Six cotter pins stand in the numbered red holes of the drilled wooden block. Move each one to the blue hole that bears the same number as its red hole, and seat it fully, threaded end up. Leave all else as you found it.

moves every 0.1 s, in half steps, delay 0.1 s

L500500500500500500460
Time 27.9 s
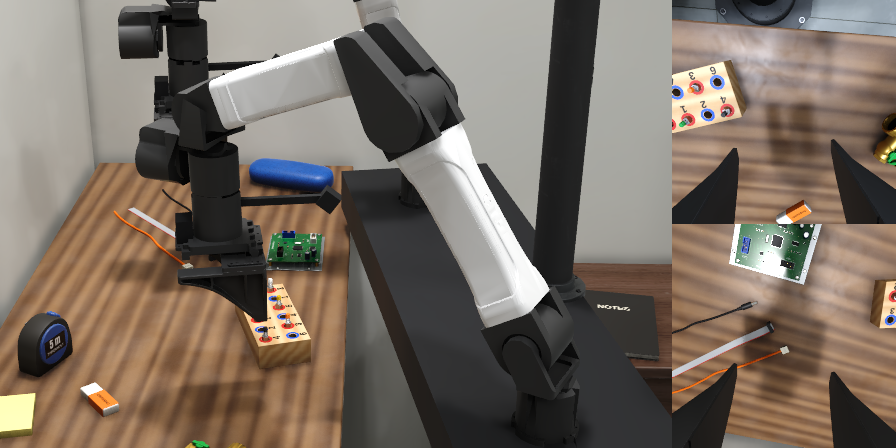C525 R457656635499600499516499401075 L476668548498600500514500401075

L500496504500506504460
L501492512503514508460
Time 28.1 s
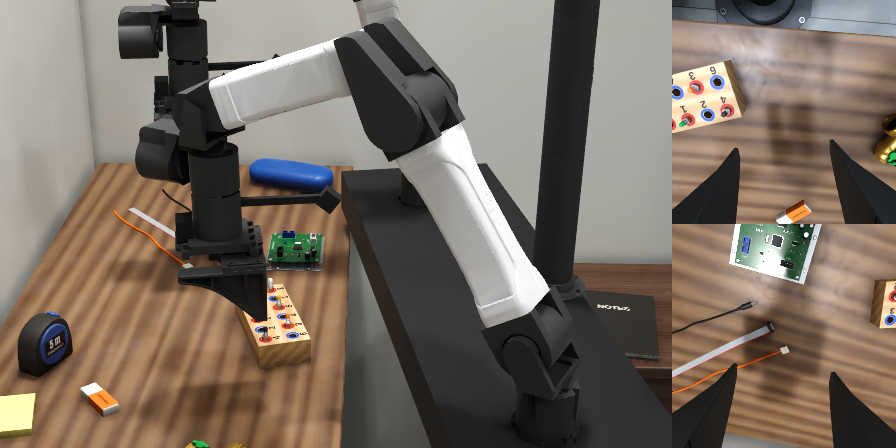C525 R457656635499600499516499401075 L476668548498600500514500401061

L499492518503522514472
L501490522505530516500
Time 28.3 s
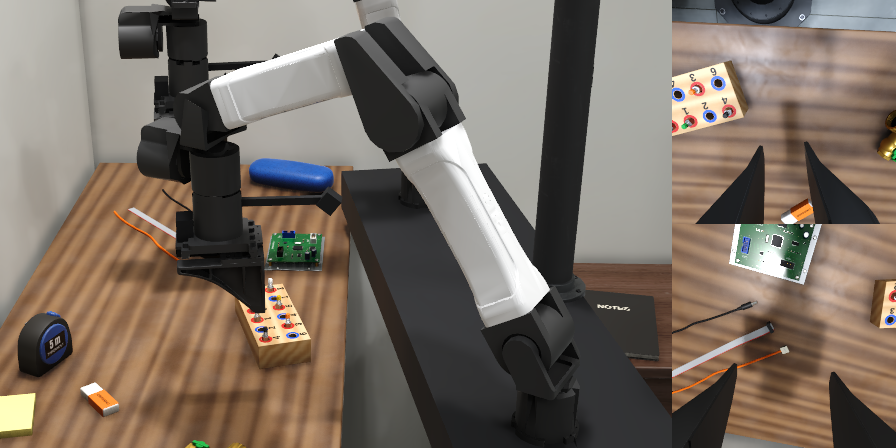C525 R457656635499600499516499401075 L476668549496600501509501400023

L500490526505534518500
L498490526505534518500
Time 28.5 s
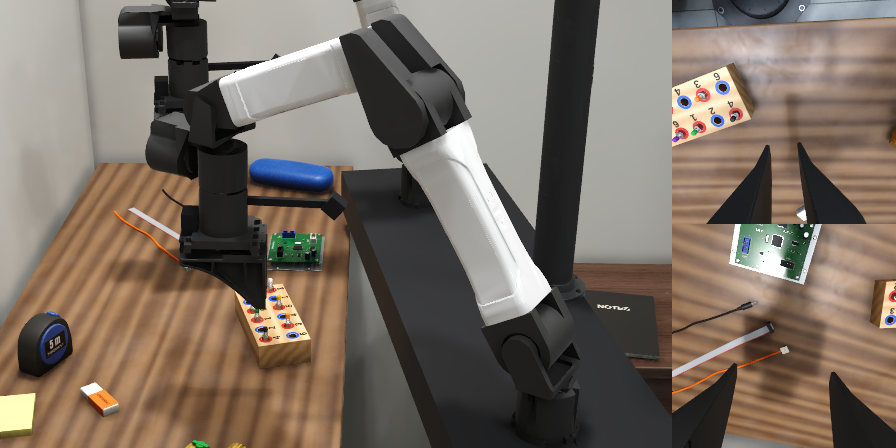C525 R457656635499600499516499401075 L476669552492600502499502400022

L498492526505534518500
L499494522505534516500
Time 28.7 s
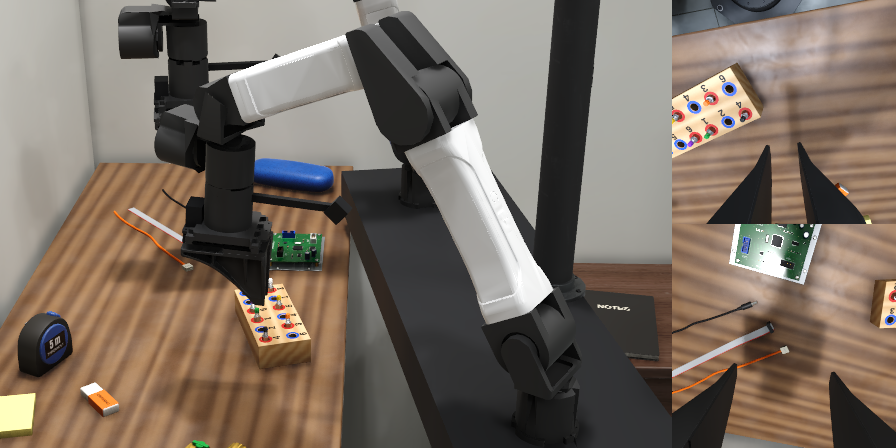C525 R457656635499600499516499401075 L476668554488599505488504401022

L500496524507536516500
L502494528509536515500
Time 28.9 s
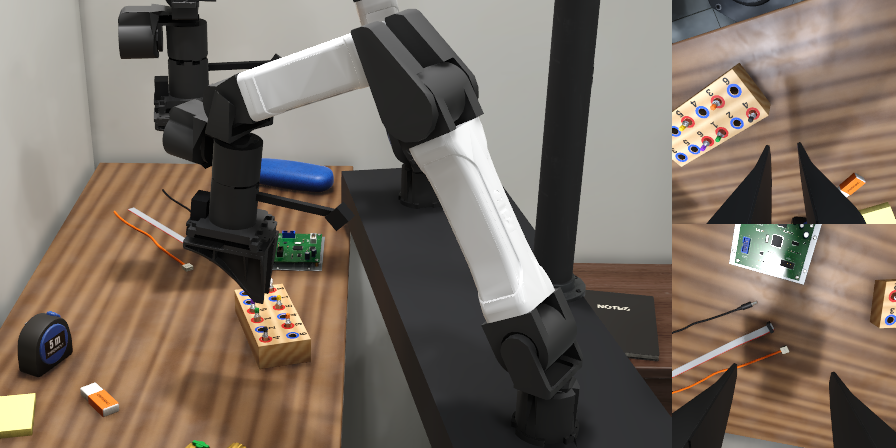C525 R457656635499600499516499401075 L476669556484598508477504403022

L502494528509536515500
L502492528509534515500
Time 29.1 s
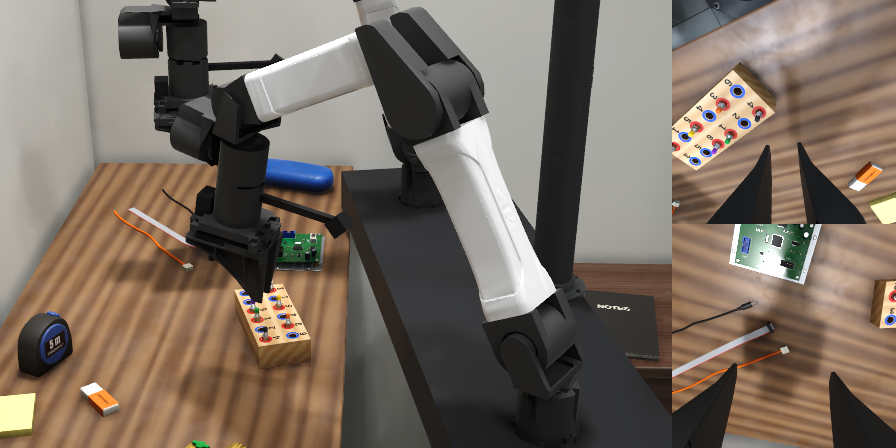C525 R457656635499600499516499401075 L476669559481597512465505406022

L502494524507534516500
L504494524507536516500
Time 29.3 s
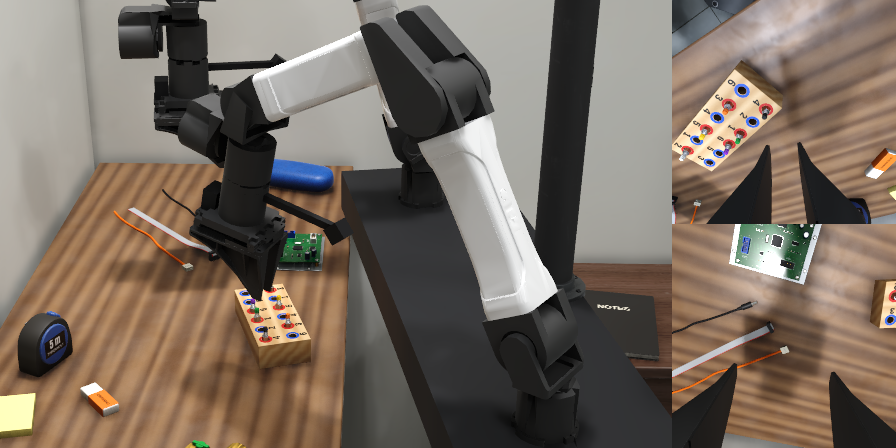C525 R457656635499600499516499401075 L476670561478596516455505411022

L503494522509536515500
L503494522509534515500
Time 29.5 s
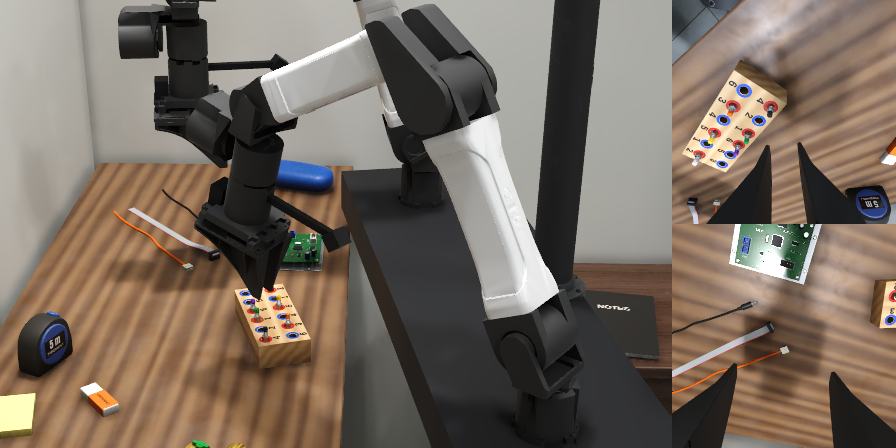C525 R457656635499600499516499401075 L476670562476595520445504417022

L505512522507530512500
L510540523502524506500
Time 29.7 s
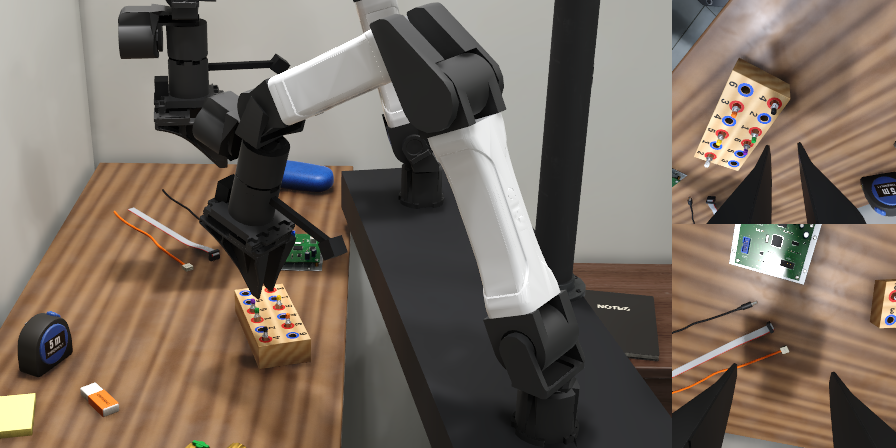C525 R457656635499600499516499401075 L476671564474594524436503423022

L511552517500516502500
L509556511
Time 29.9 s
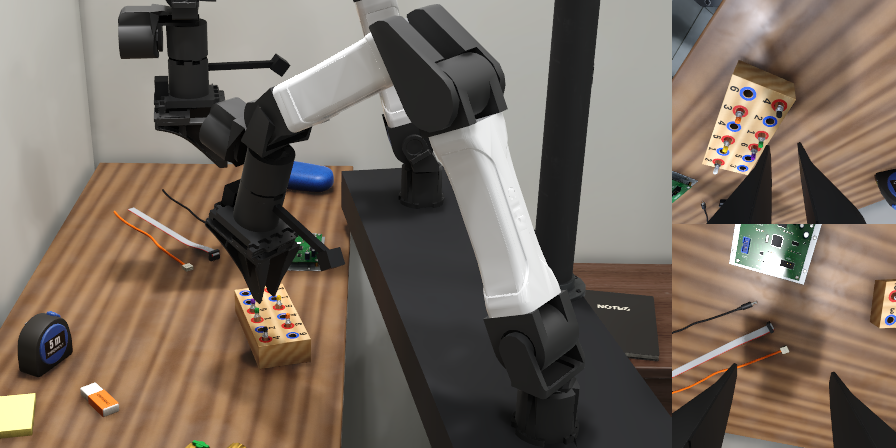C525 R457656635499600499516499401075 L477674566474593527431502427022

L508552501
L510544497498502496500
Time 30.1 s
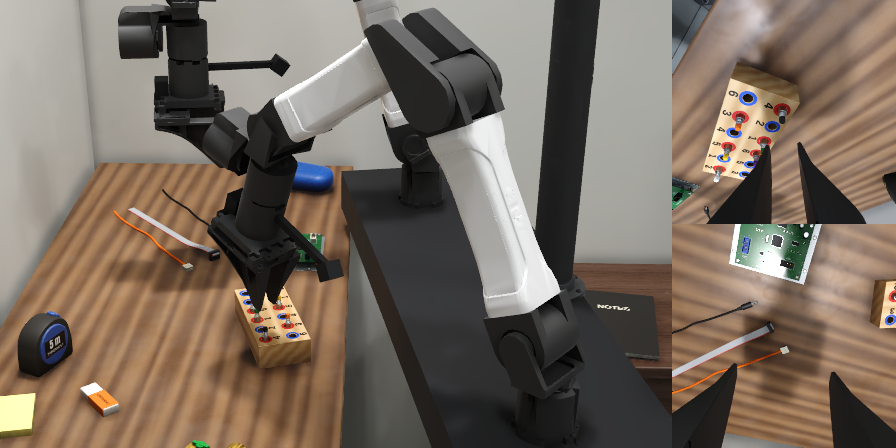C525 R457656635499600499516499401075 L476678567473592527430501428022

L510530497496500496500
hold
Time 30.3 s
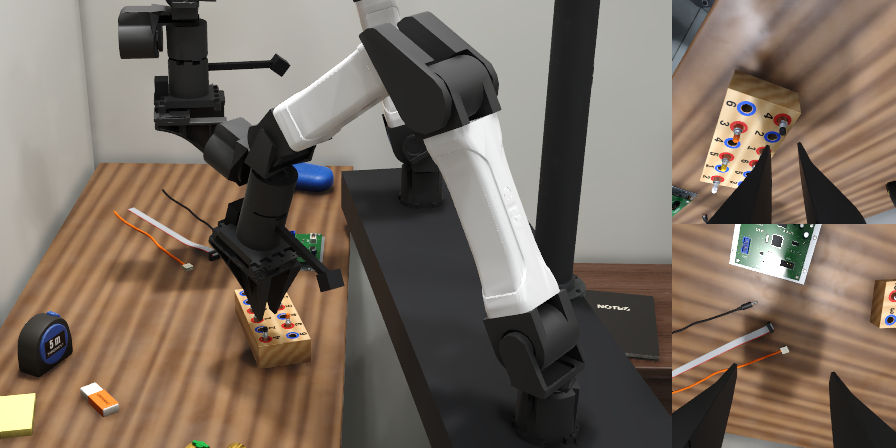C525 R457656635499600499516499401075 L477680566474593527430501428022

hold
hold
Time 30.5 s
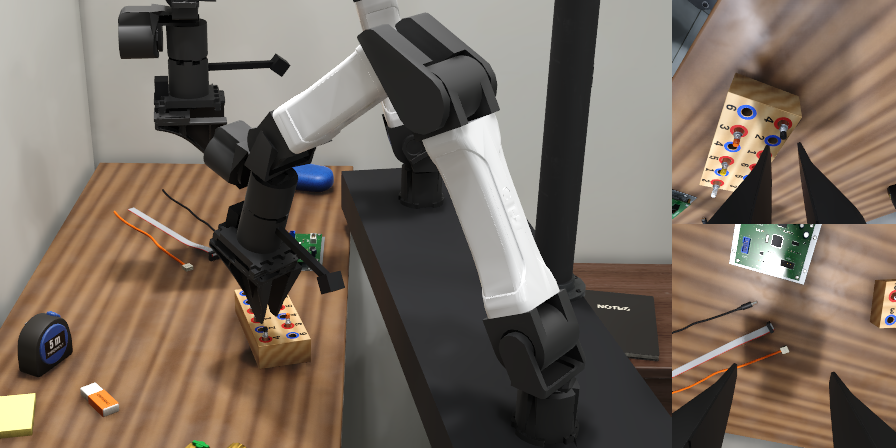C525 R457656635499600499516499401075 L477681566474593526431501428022

L496508506498500502500
L489508511498500504500
L493518508
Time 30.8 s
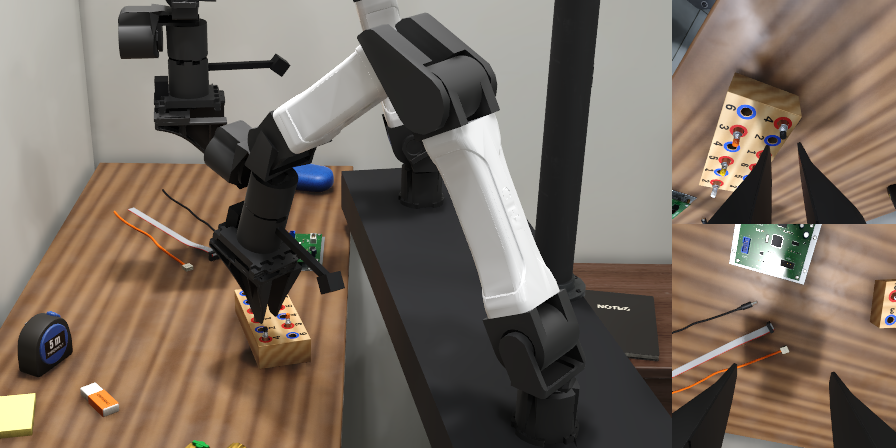C525 R457656635499600499516499401075 L477681566473593526431500428022

L500528506498502500500
L504532504
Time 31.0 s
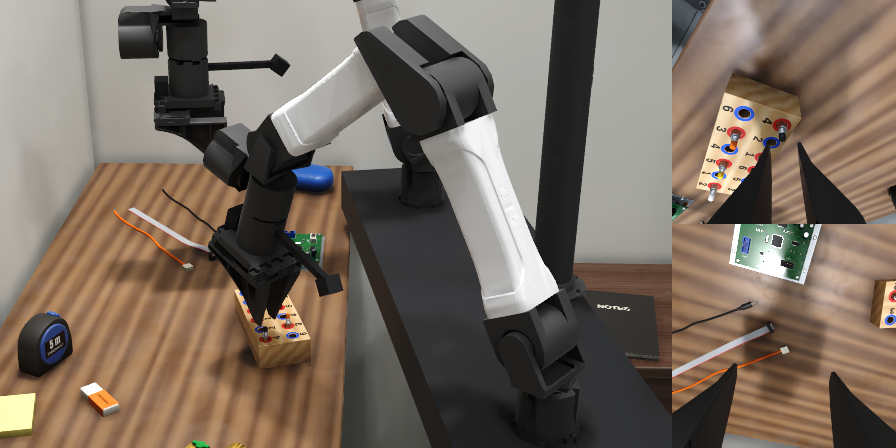C525 R457656635499600499516499401075 L476683567473593526431500428022

L506536502
L508532497498500498500
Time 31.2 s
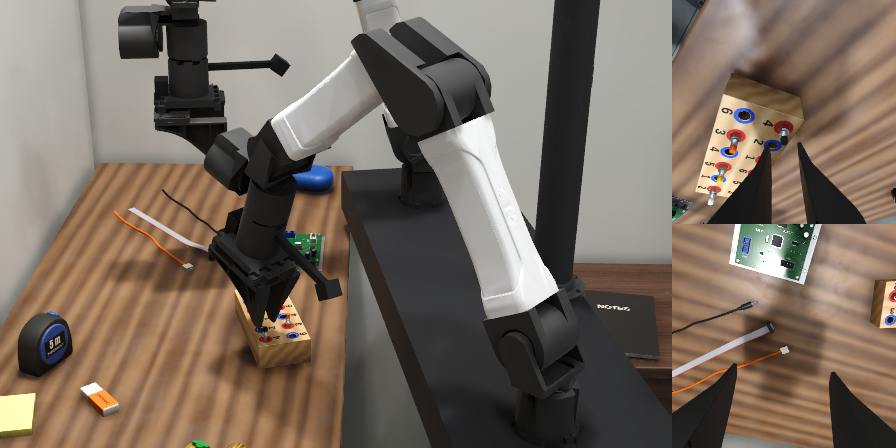C525 R457656635499600499516499401075 L476684568473593526430500428022

L508526495
L506520496
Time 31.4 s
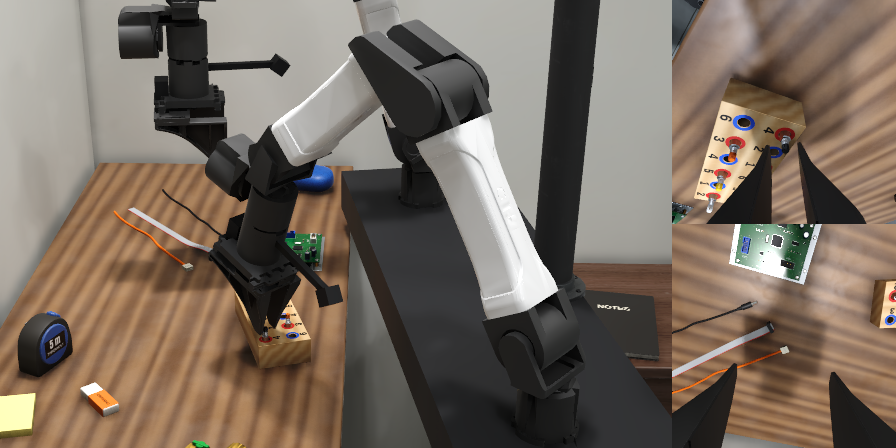C525 R457656635499600499516499401075 L476686568473593526430500428022

hold
hold
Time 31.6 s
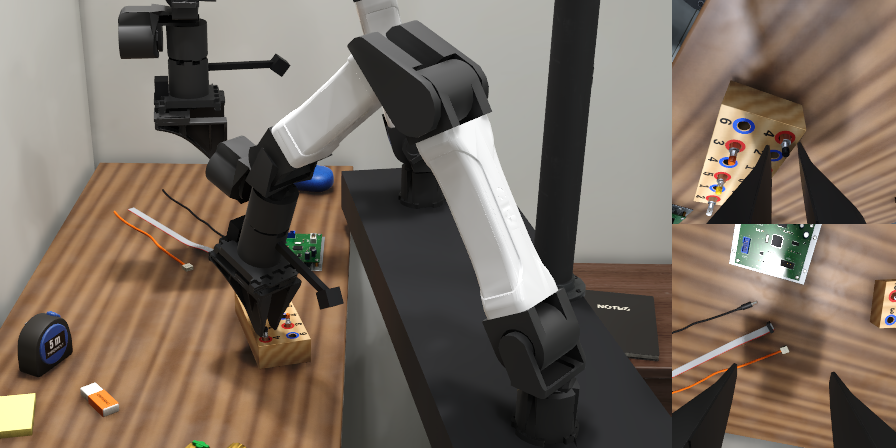C525 R457656635499600499516499401075 L476687567473593526430500428022

hold
L500504498498504500478
L498496498498506502500
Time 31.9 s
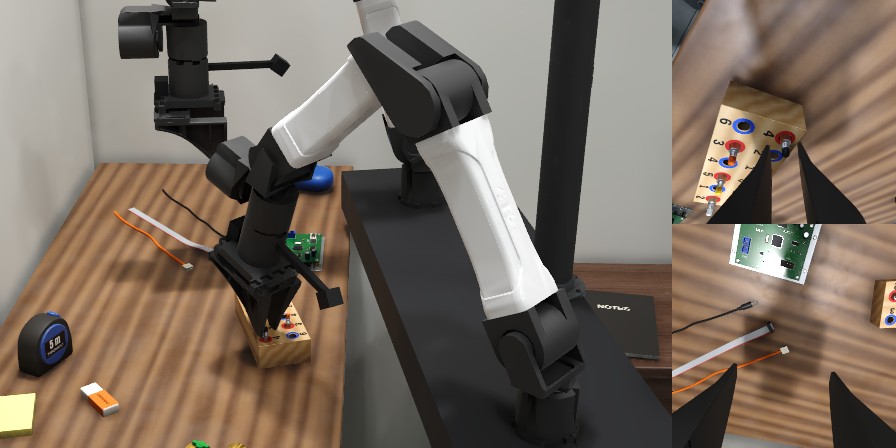C525 R457656635499600499516499401075 L476687567473593526430500428022

L498496502498506502500
L498494502
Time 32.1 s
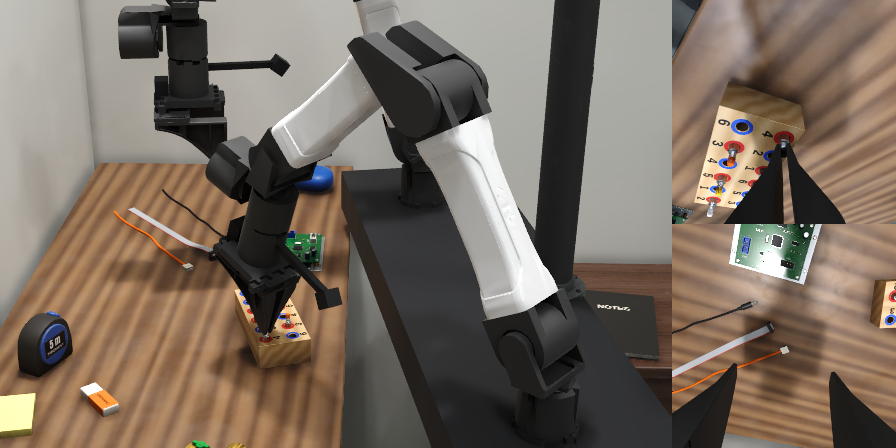C525 R457656635499600499516499401075 L476686567473593526429499430005

L496478504502502502500
L497462508
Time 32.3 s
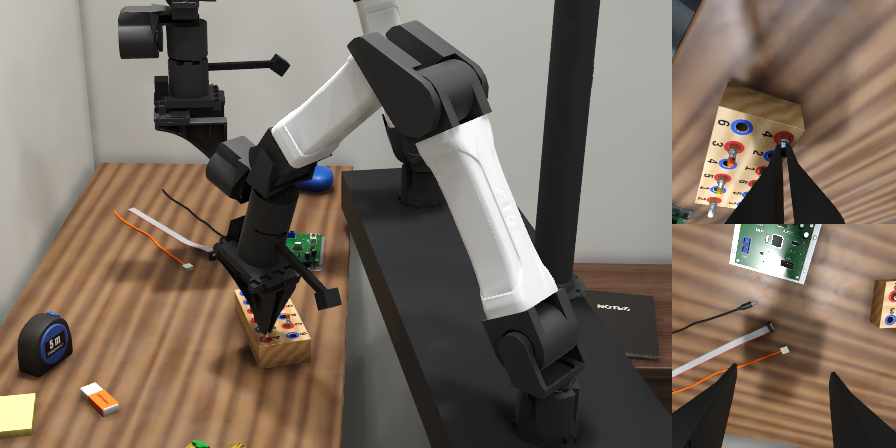C525 R457656635499600499516499401075 L476686567473593526429499430005

L499444510502502504500
L499430508
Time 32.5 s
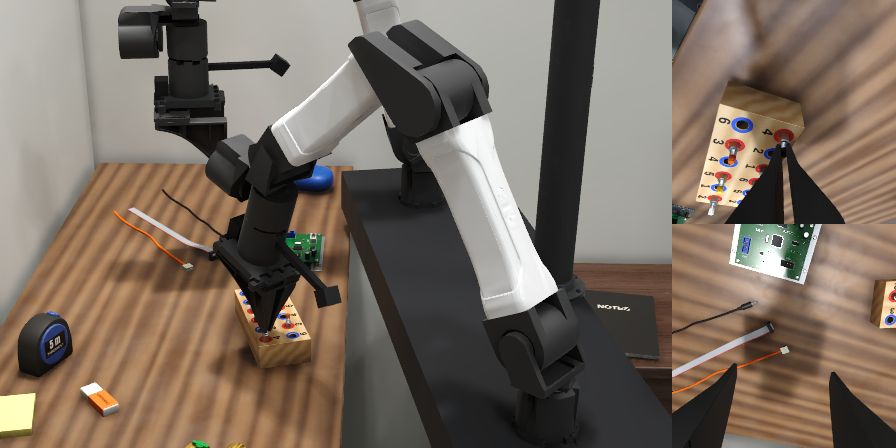C525 R457656635499600499516499401075 L476685567474593526429499430005

L503424510504502504500
L505430516504504504500
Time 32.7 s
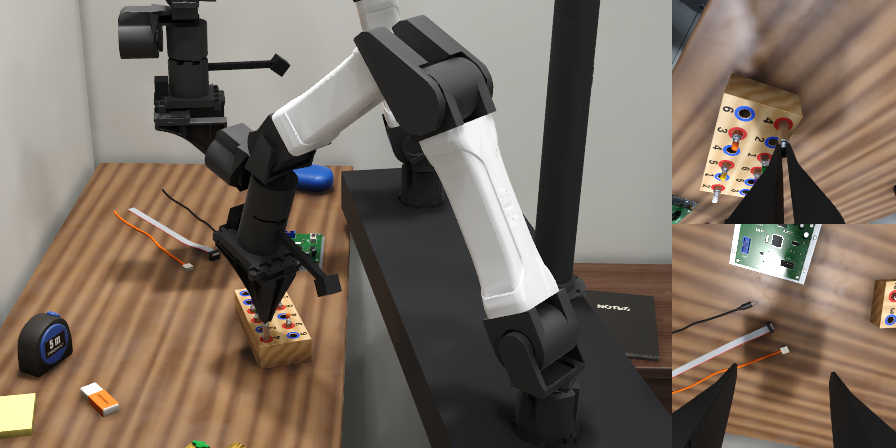C525 R457656635499600499516499401075 L476681567473593526429499430005

L512458527502504500500
L519486539500504496500
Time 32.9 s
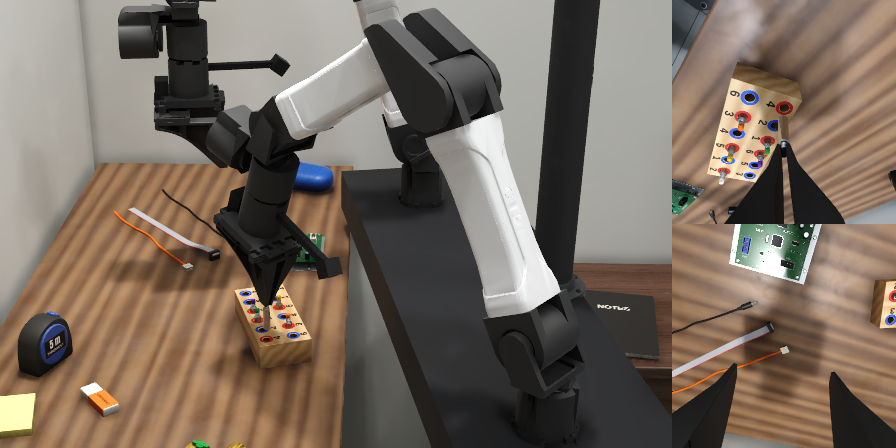C525 R457656635499600499516499401075 L477675568473593527428499431005

L519498553498506496500
L520506559498510496500
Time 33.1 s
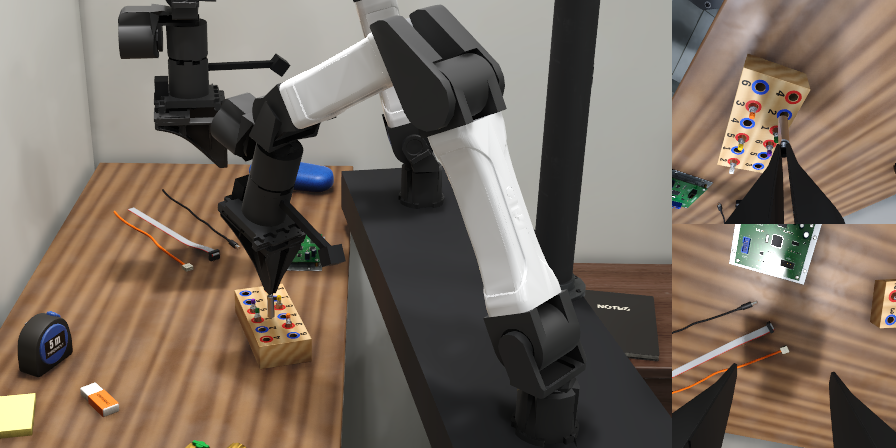C525 R457656635499600499516499401075 L479673571475593527427500432005

L512514555500510500500
L505522544502508502500
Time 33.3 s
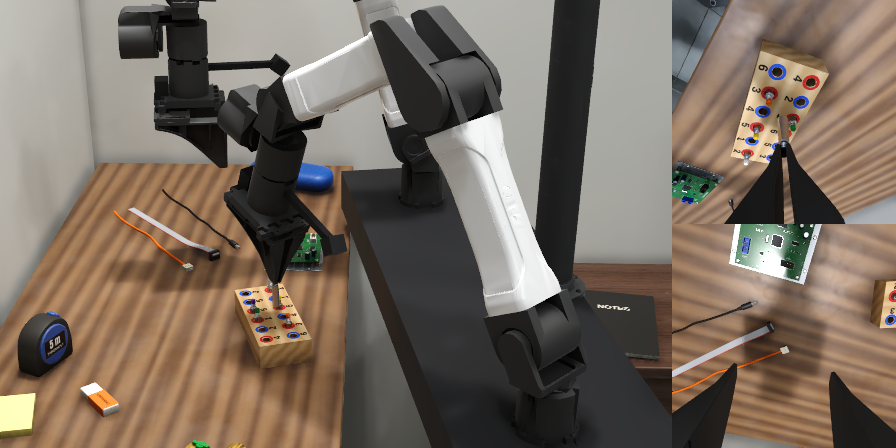C525 R457656635499600499516499401075 L480672577476593528425500434005

L506532526500506500500
L511536511498504498500
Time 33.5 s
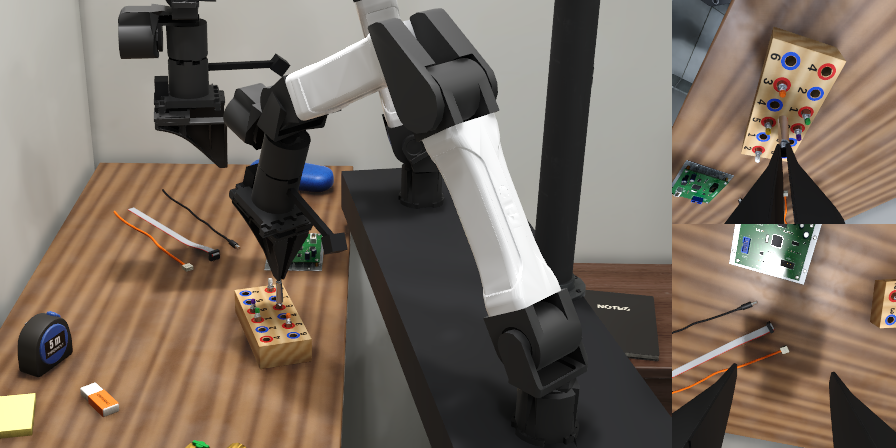C525 R457656635499600499516499401075 L481674581476593529423500436005

L510530505
L508522503
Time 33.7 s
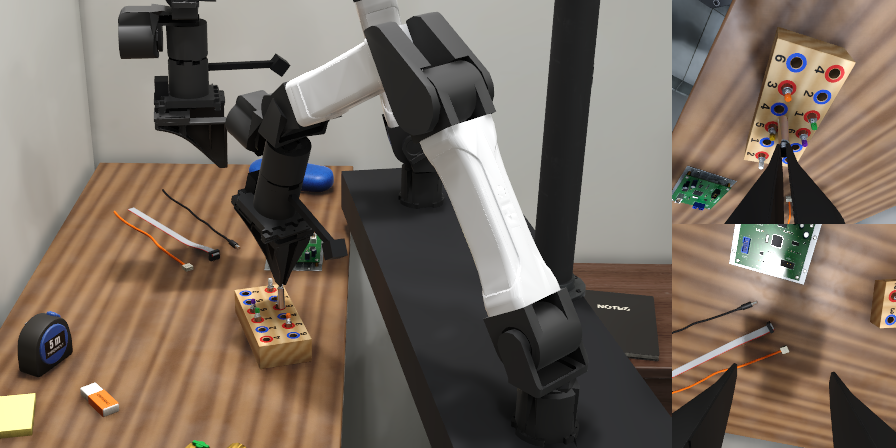C525 R457656635499600499516499401075 L481677582477593529422500437005

L506518502498502498500
L506516500
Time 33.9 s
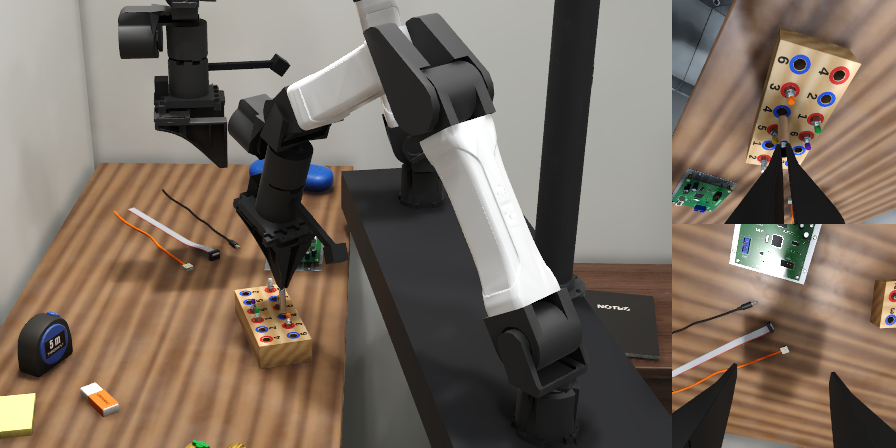C525 R457656635499600499516499401075 L482678583476593529422500437005

hold
hold
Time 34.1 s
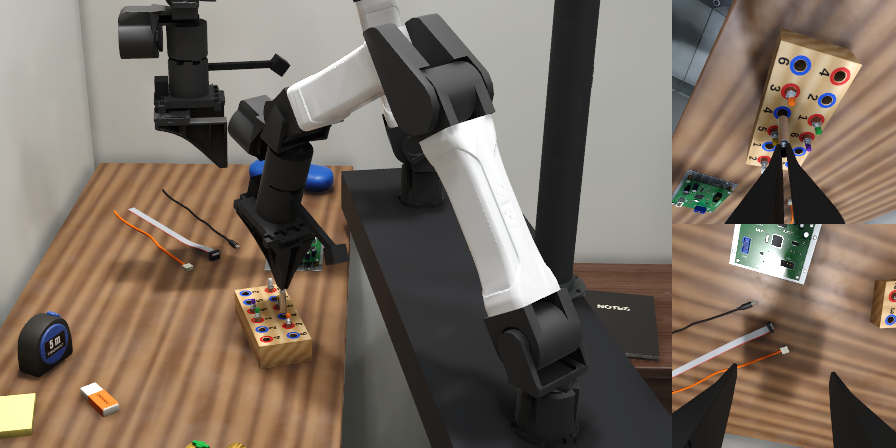C525 R457656635499600499516499401075 L482678583477593529422500437005

L506528498498500498500
L506544496500498498500
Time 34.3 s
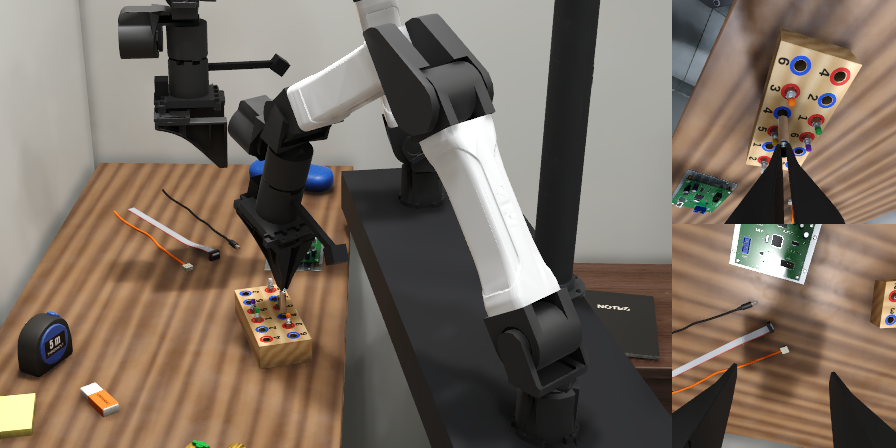C525 R457656635499600499516499401075 L482678582477593529422500437005

L508550495
L508548497
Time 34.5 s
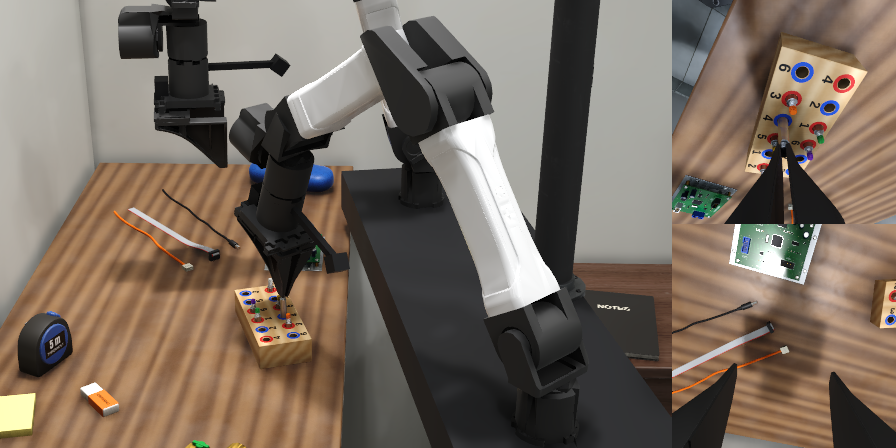C525 R457656635499600499516499401075 L482682582476592530422501437005

L506542496
L506536496496500496500
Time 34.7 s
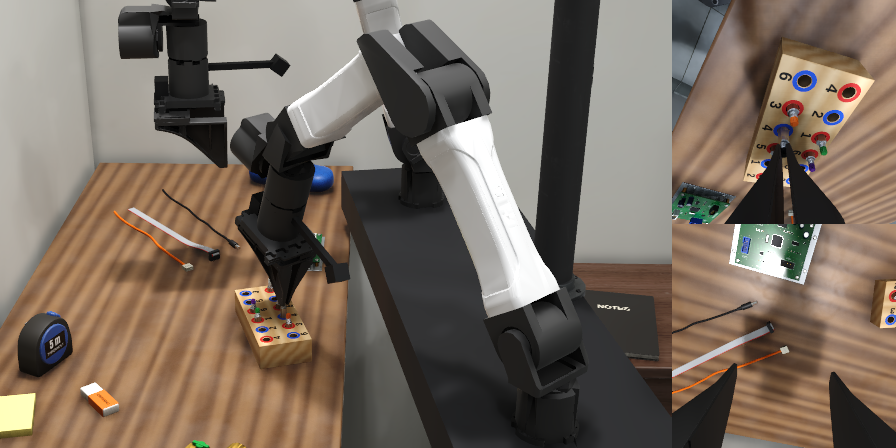C525 R457656635499600499516499401075 L482685582476592530422501437005

L506526496
hold
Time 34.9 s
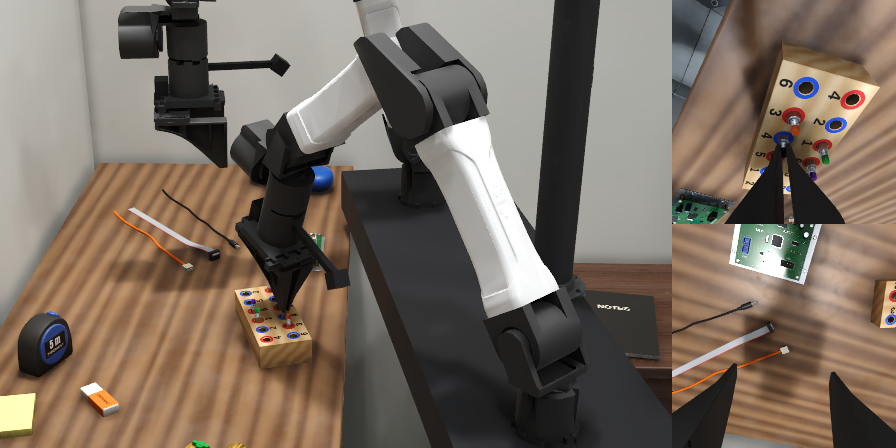C525 R457656635499600499516499401075 L482686582476593530422500437005

L504520496
hold
L506520498496502498517
L506520496
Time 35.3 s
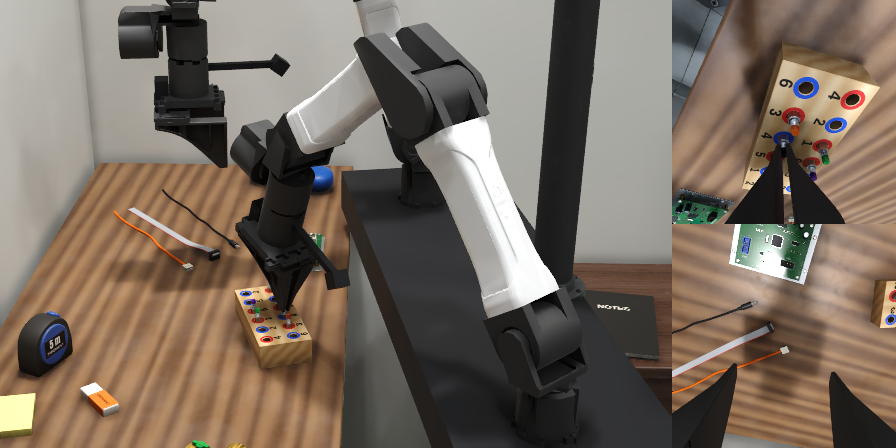C525 R457656635499600499516499401075 L482686582476592530422500437005

hold
L506520496498500496500
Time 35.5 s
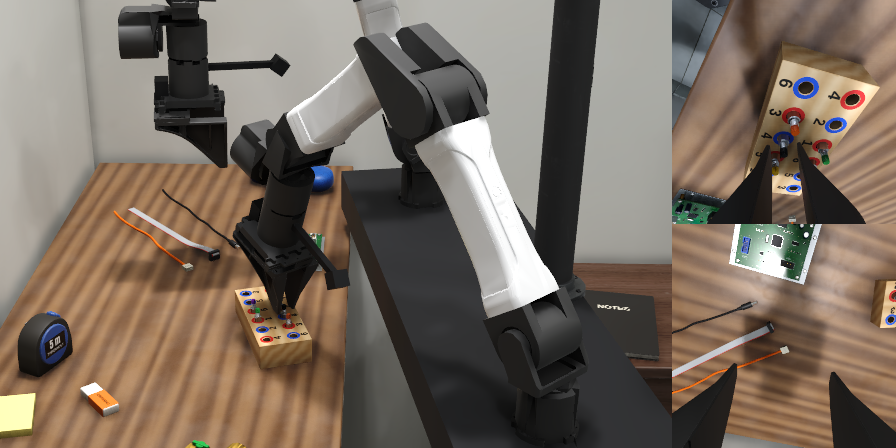C525 R457656635499600499516499401075 L482686582476592530422500437022

L504514496
L502484502500500500500
L500452502502500502500
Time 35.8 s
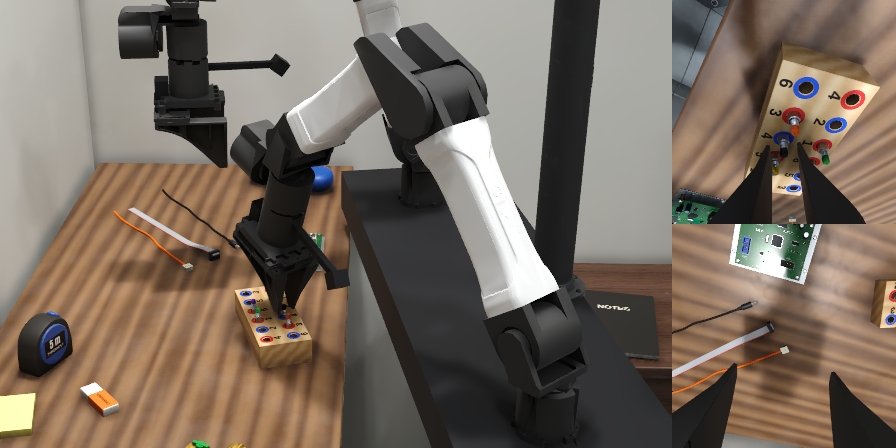C525 R457656635499600499516499401075 L482686582476592530422501437022

L501446482502498500500
L506456470500496500500
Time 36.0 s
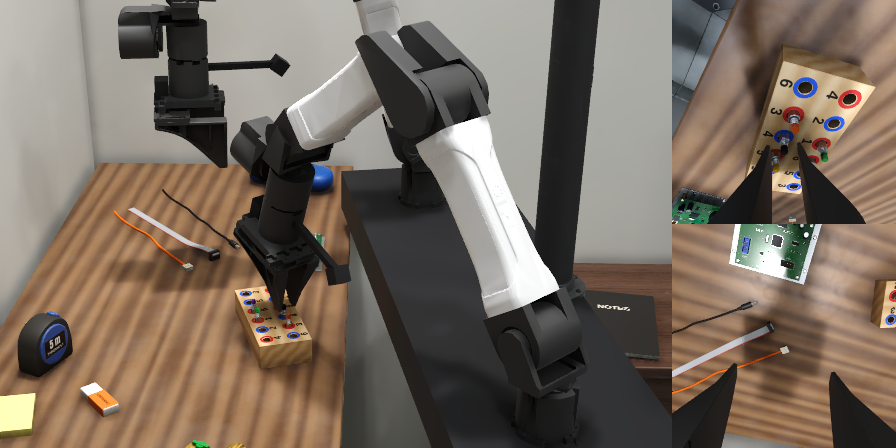C525 R457656635499600499516499401075 L482684581477593529423500437022

L502474472504496504500
L501494478506496506500
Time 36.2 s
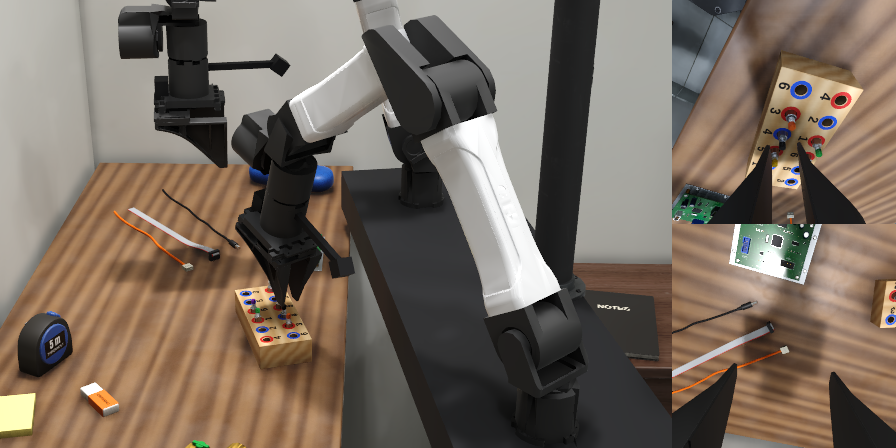C525 R457656635499600499516499401075 L483681578477593528423500436022

L501524484502496502500
L503544486496498496500
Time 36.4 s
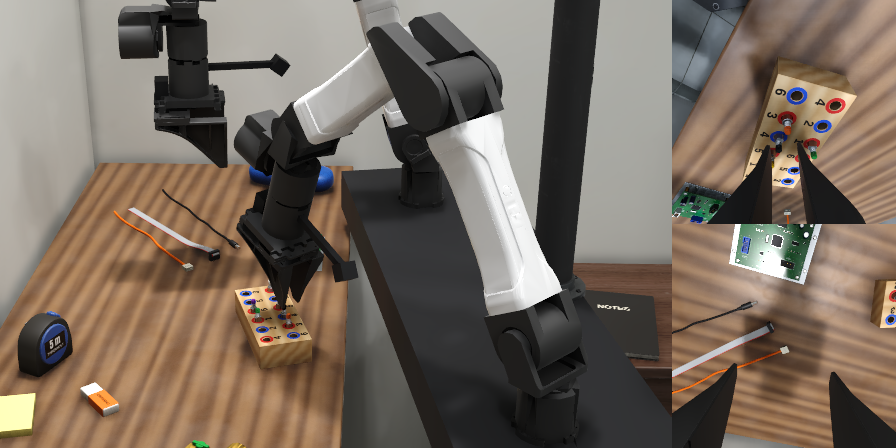C525 R457656635499600499516499401075 L483682577475592529424500435022

L499540490
L495532492498498498500
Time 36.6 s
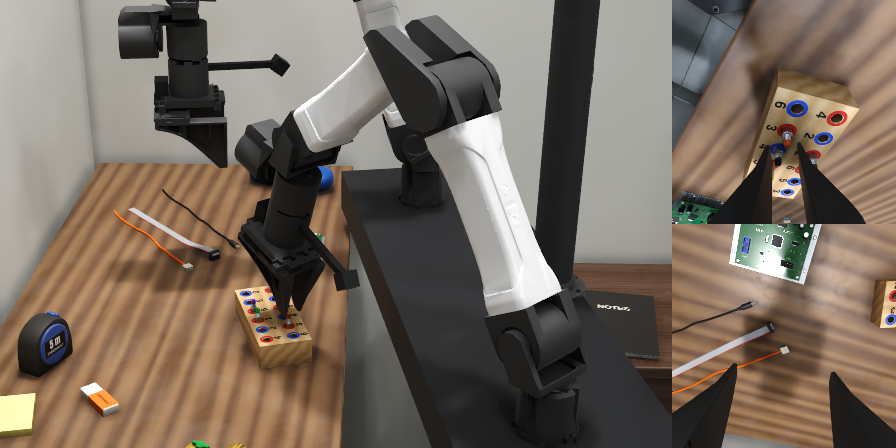C525 R457656635499600499516499401075 L484685576476593528424501435022

hold
hold
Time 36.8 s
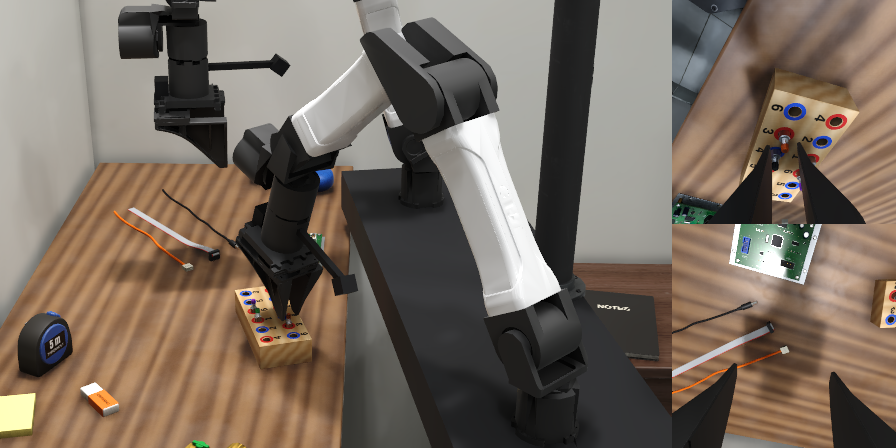C525 R457656635499600499516499401075 L483686576476593529424501435022

hold
L502508496498502498478
L500500498500504500500
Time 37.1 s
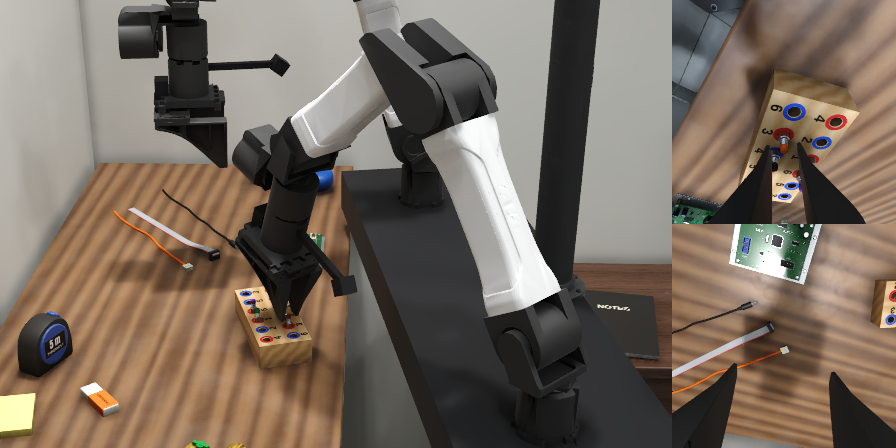C525 R457656635499600499516499401075 L483686576476593529424501435022

L500500498
L500496500
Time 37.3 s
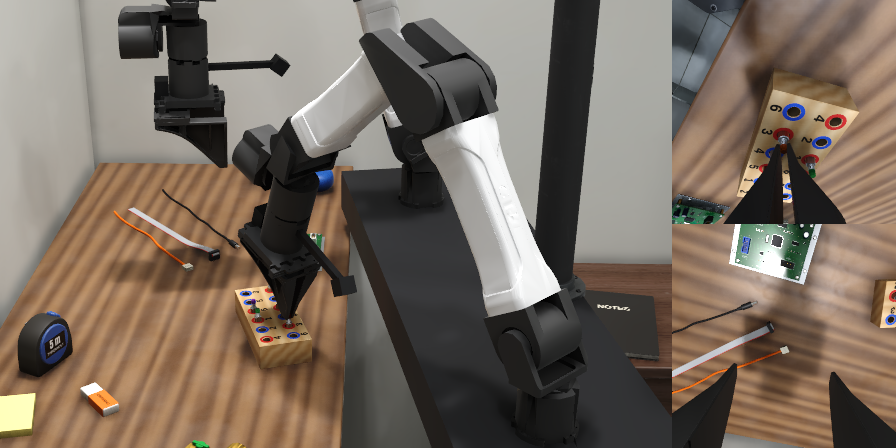C525 R457656635499600499516499401075 L483686576476593529424500436005

L496484502500500502500
L492468505502498502500
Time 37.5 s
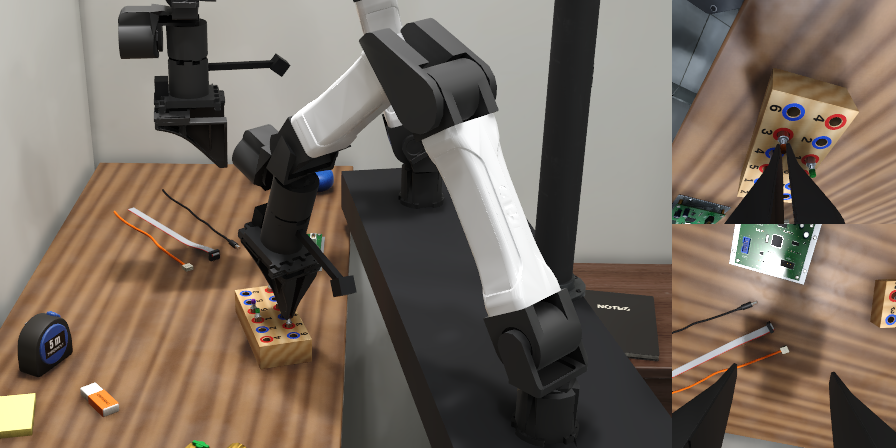C525 R457656635499600499516499401075 L483686576476593529423500436005

L492448505
L498432506
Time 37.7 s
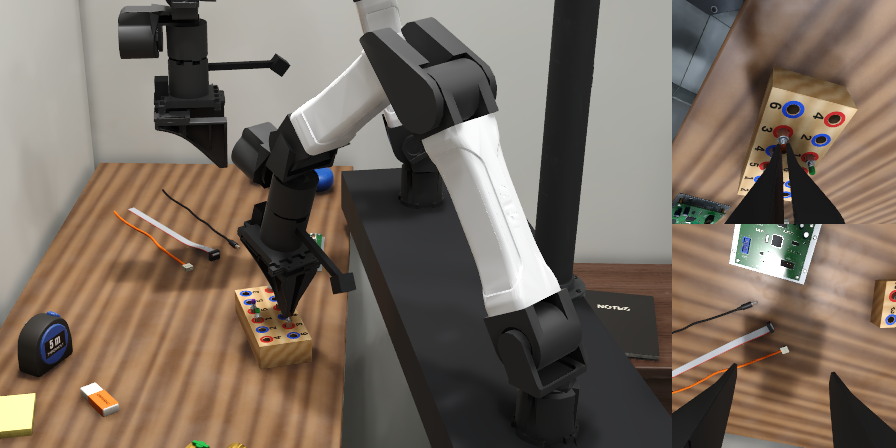C525 R457656635499600499516499401075 L483684576476593529424500435005

L496422506504500504500
L493426510
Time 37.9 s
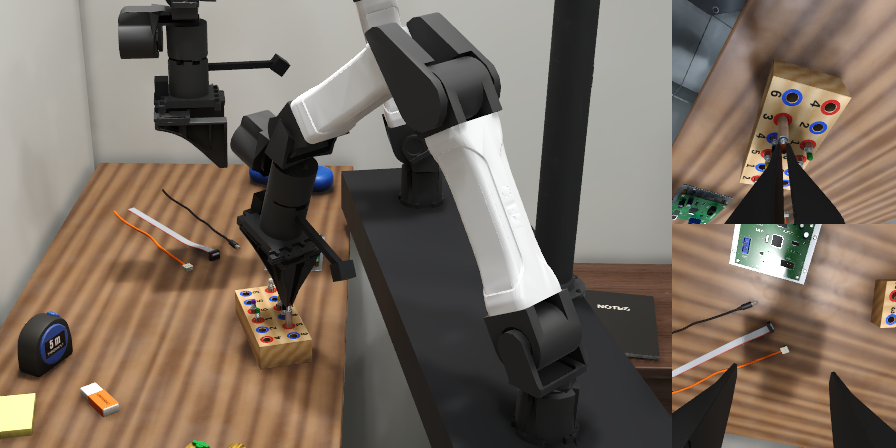C525 R457656635499600499516499401075 L483679576476593529423500436005

L486456525500500500500
L481486541498502498500
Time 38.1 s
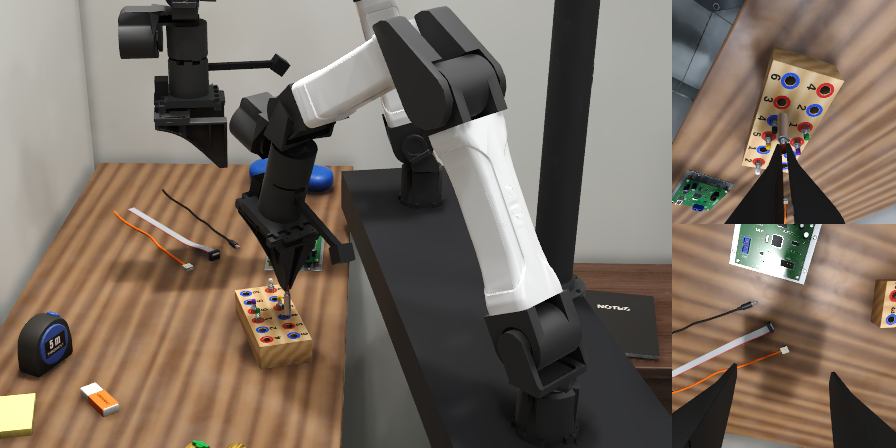C525 R457656635499600499516499401075 L483674577476593529423500436005

L470504560498504498500
L464512564
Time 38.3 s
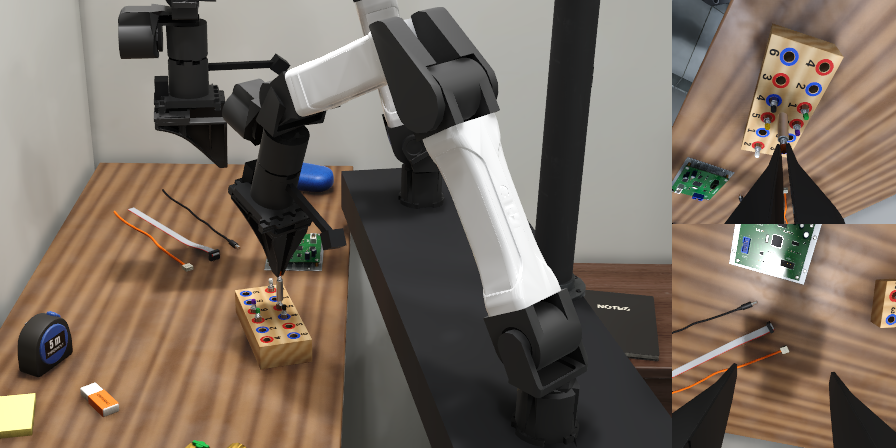C525 R457656635499600499516499401075 L480672582476592530423500436005

L462514565496502496500
L464514560
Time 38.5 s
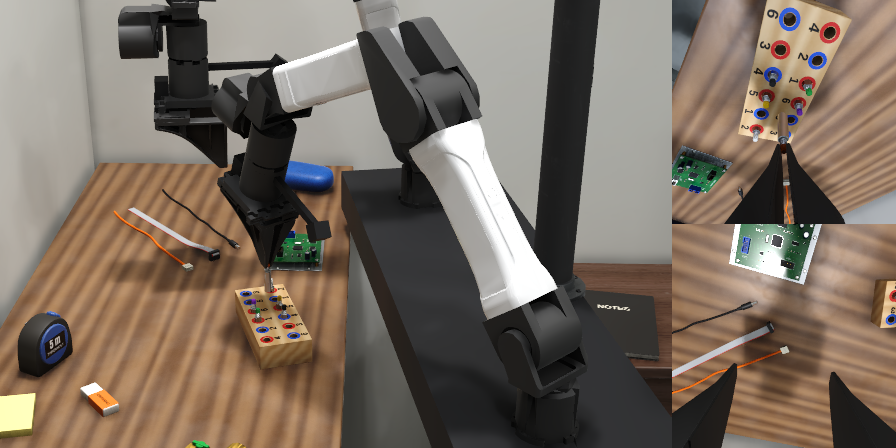C525 R457656635499600499516499401075 L475672589476592530422500437005

L467514554
L473516546498500498500
